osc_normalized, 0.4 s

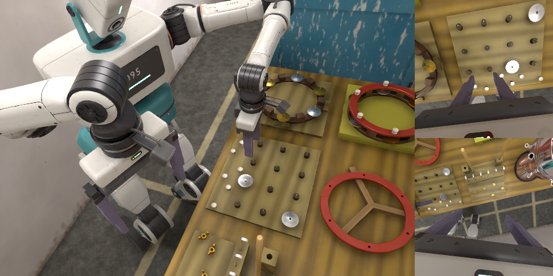R 470 -200 318, 0 0 -100, 0 -100 0, 128. L 407 169 64, 0 1 -100, 37 -93 -1, 56. Base. Camera 782 -298 820, -50 41 -76, 72 69 -11

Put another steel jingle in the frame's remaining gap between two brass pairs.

[0.000, 0.000, 0.000, 0.000, 0.000, 0.000, -1.00, 0.230, -0.446, -0.043, 0.000, 0.000, 0.000, 0.13, 0.000, 0.000, 0.000]
